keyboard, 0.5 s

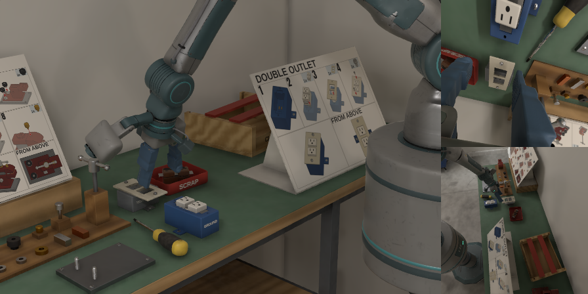R -169 601 1465, -26 93 26, -69 1 -72, 73. Base. Camera 1555, 0 34 94, 100 1 0

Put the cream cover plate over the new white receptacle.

> a1 f5 w1
